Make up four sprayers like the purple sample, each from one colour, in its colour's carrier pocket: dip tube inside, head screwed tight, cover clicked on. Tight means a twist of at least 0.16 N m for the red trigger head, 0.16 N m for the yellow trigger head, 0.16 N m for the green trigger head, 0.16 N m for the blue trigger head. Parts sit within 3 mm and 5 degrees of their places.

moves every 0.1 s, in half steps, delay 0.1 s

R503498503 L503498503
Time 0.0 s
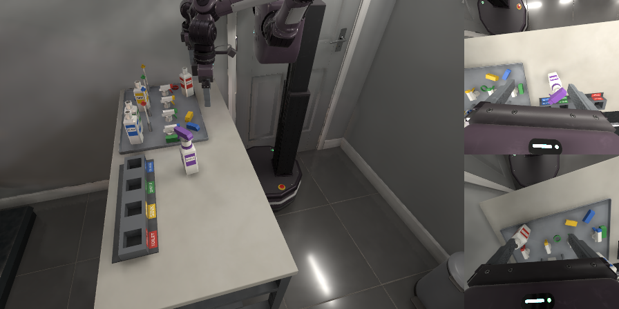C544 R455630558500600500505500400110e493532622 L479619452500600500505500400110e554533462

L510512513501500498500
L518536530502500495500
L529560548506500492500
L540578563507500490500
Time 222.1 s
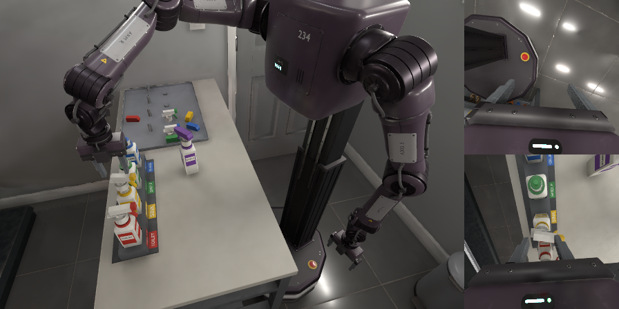C544 R415638378500600500591500542052e456543436 L614766371501600501549500413110e612622360

R502498502500388500500
R502500504500388500500e500504498
R502498502500388500500e500508496
R500498502500390500500e500508496
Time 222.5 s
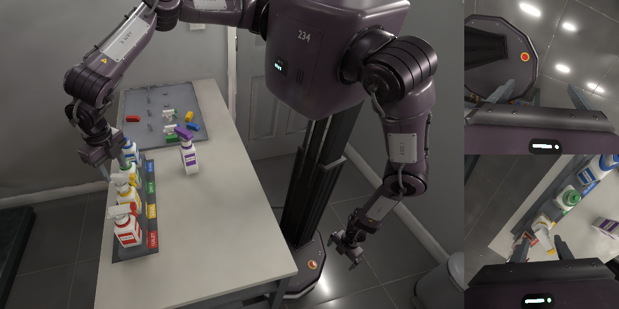C544 R415638378500600500537500593052e456543436 L614766371501600501549500413110e612622360

R500498502500390500500
R502500504500388500500e502496496
R504498502500388500500e500502500
R502498502498390500500e500502498
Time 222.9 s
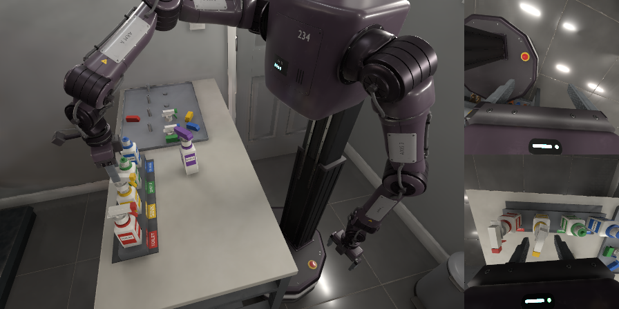C544 R415638378500600501454499589052e456542436 L614766371501600501549500413110e612622360

R502498502500388500500e500504498
R502498504500388500500e500506496
R502500504500388500500e500504498
R502500502500388500500e502502494
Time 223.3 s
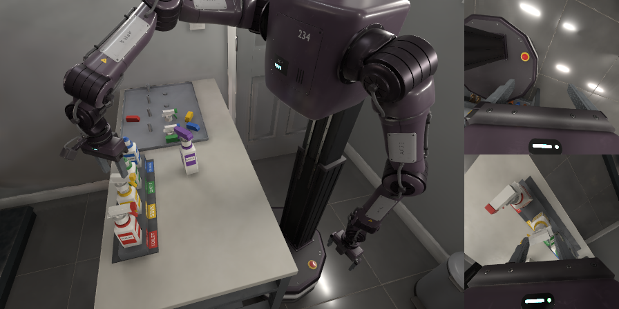C544 R415638378500600500401500512052e456543436 L614766371501600501549500413110e612622360

R502498502500390500500e502502494
R502498502500390500500e500504498
R502502502500398500500
R502510504500410498500
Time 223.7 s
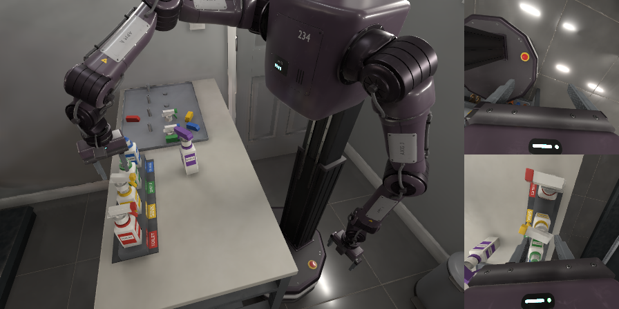C544 R415638378499600500419500442052e456543436 L614766371501600501549500413110e612622360

R502520502500424498500
R502526502500442500460
R502524504500462500460
R502514504500480500460
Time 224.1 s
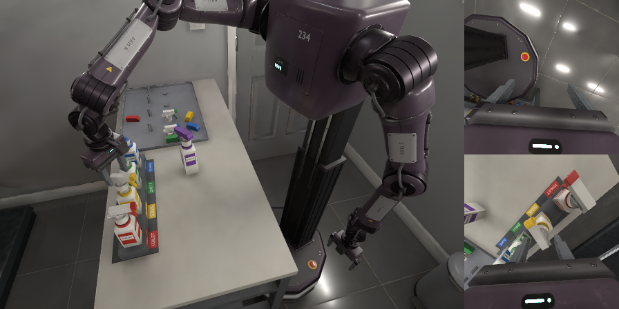C544 R415643378500600501461501408046e457542434 L614766371501600501549500413110e612622360

R502506502500492500460
R502500502498498500468
hold
hold
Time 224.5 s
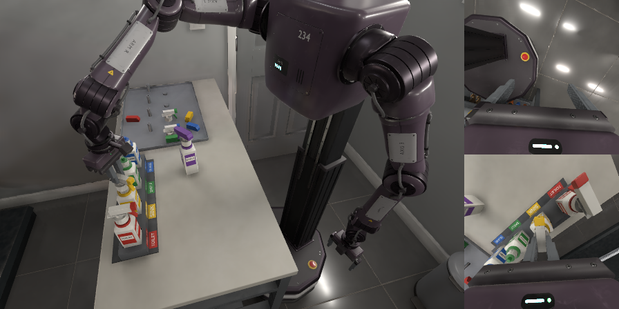C544 R415644378500600500465500406016e457542434 L614766371501600501549500413110e612622360

hold
hold
R502498502500522500500
R502498502500548502500
R502500502500568500500
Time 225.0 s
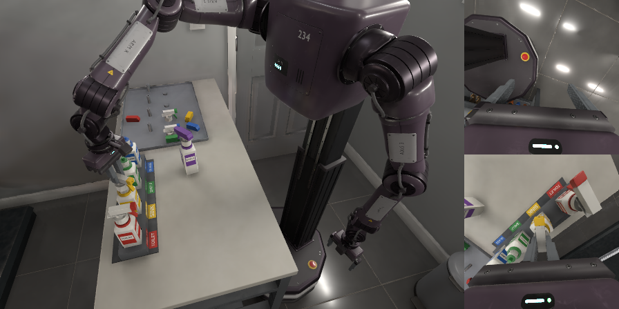C544 R415644378500600500459500409016e457543434 L614766371501600501549500413110e612622360

R500500502500584500500
R500500502500598502500
R502500502498604502500
R500500504498606502500
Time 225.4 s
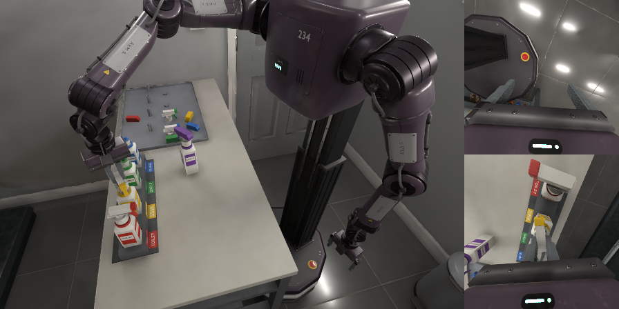C544 R415644378500600501413501451016e456547434 L614766371501600501549500413110e612622360

R500500502500606500500
R500500502500608500500
R502500502500608502500
R502500502500606502500e496512500
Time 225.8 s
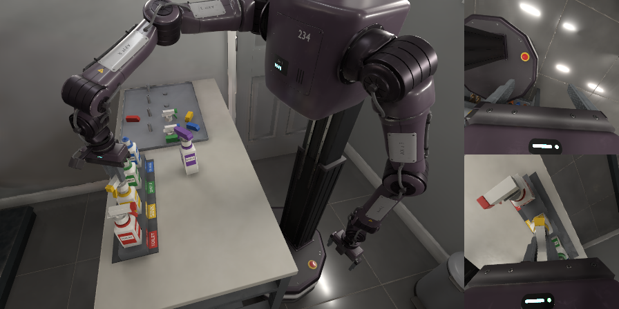C544 R415645378501600501405501531016e455553436 L614766371501600501549500413110e612622360

R500500502500606502500e502502496
R500500502500606502500
R500500502500608502500e502502498
R500500504500608502500e498492498
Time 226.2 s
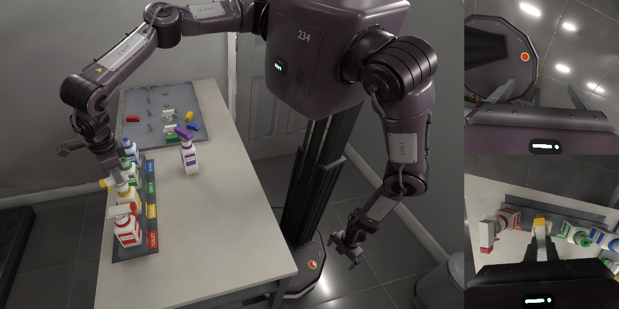C544 R415645378501600500458500591016e455555436 L614766371501600501549500413110e612622360

R500500502500606502500
R500500502500606502500e502506498
R502500502500608502500e500498498
R502500502500608502500e500498498
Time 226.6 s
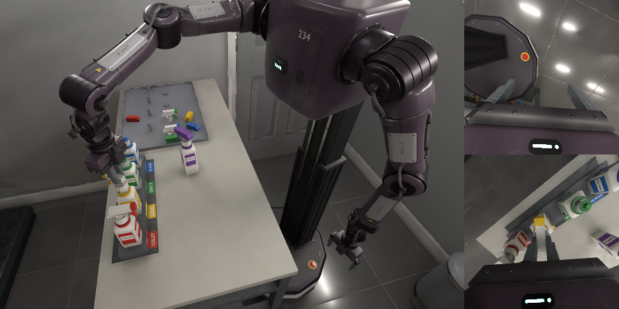C544 R415645378500600500548500588016e455554436 L614766371501600501549500413110e612622360

R500500502500606500500
R500500504500608500500e502504496
R502500504500608502500e498494500
R502500504500608502500e500498498
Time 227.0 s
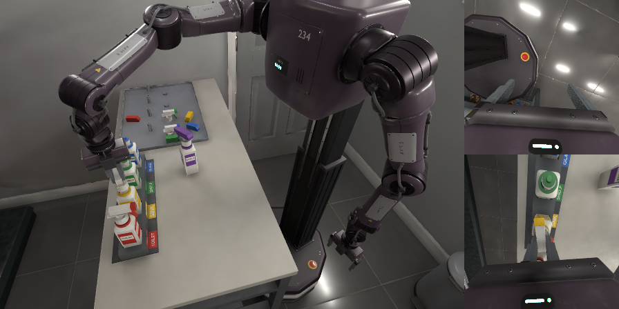C544 R415645378500600500594500534016e455555436 L614766371501600501549500413110e612622360

R502500502500608500500e502502494 Le498500498
R500500502500606500500e505502492
R502498502500606500500
R502498502500608500500e500502496
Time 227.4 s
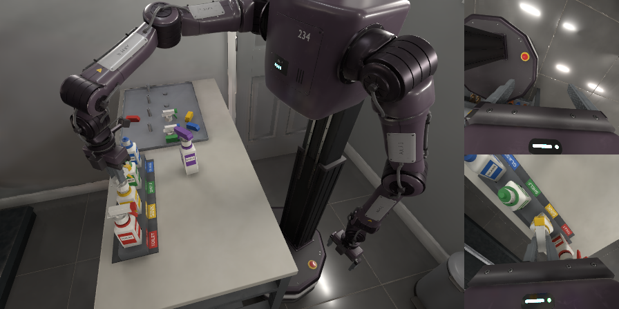C544 R415645378500600500583500445016e455555436 L614766371501600501549500413110e612622360

R502500504500606500500e502494496
R502498504500598500500
R502498502500588502536
R502498502500566500500
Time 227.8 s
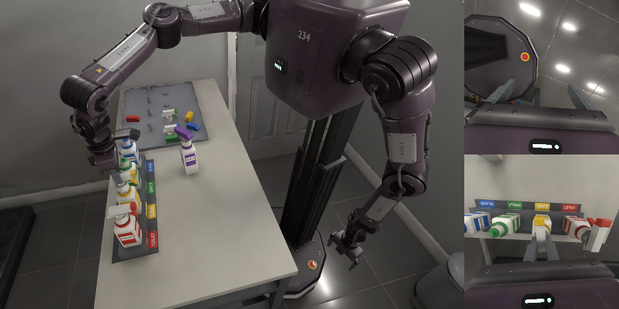C544 R415645378500600500520500402016e455556437 L614766371501600501549500413110e612622360

R500498504500544500500
R502500502500522502500
hold
hold
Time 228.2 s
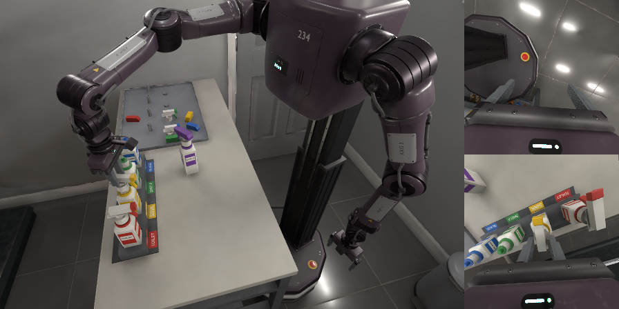C544 R415645378500600501492501400038e455557437 L614766371501600501549500413110e612622360

hold
hold
hold
R502482502500476500500
R502468502500448500500e500470498
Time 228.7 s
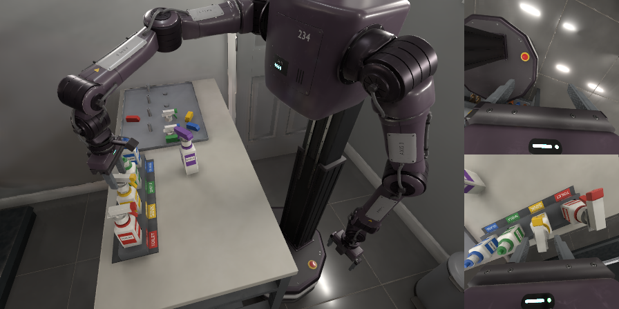C544 R415645378500600501495501400052e455557437 L614766371501600501549500413110e612622360

R502466502500422500500e502454496
R504474504500400498500e504456494
R504486504500390498500e504470494
R502496502500388500500
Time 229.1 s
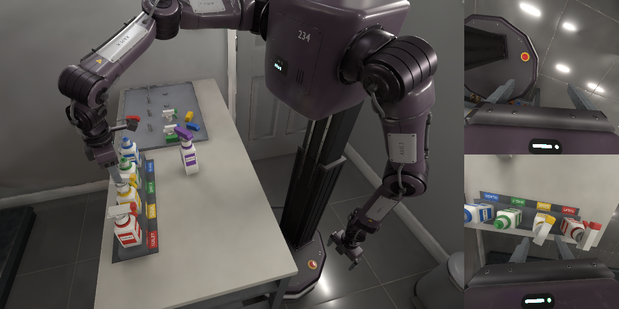C544 R415639378500600500565500424052e455547437 L615766371501600501549500413110e612622360

R500500502500388500500
R500498502500390500500
R502498502500390500500
R504498504500388500500e502496496
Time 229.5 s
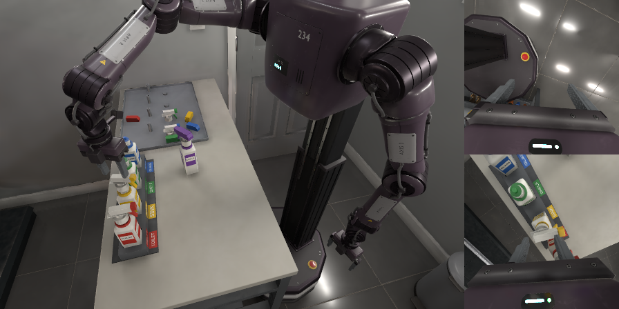C544 R415639378500600500599500489052e456544436 L614766371501600501549500413110e612622360

R502498504500388500500e498508502
R500498502500390500500
R502500502500388500500e502502494
R502500502500388500500e500506498
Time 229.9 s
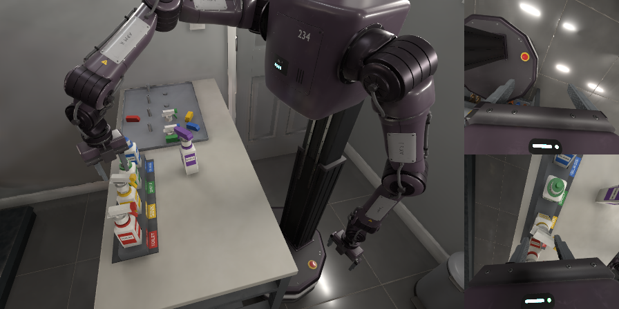C544 R415639378500600501565500576052e456543436 L614766371501600501549500413110e612622360

R502498504500388500500e500504498
R502498502500388500500e500504498
R502498502500388500500
R502500504500390500500e502500494
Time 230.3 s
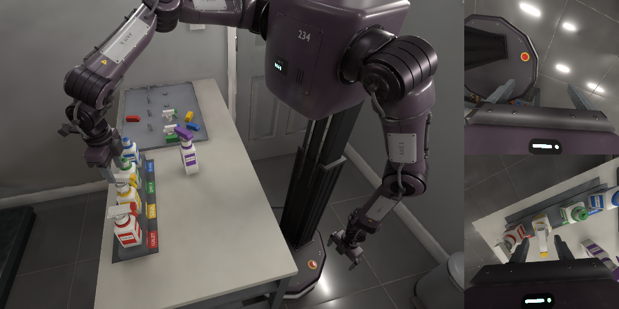C544 R415639378500600501495499600052e456543436 L614766371501600501549500413110e612622360

R502498502500388500500e500508496
R502498502500388498500e500506498
R500498502498390498500e500504498
R500500504498388500500e500504498
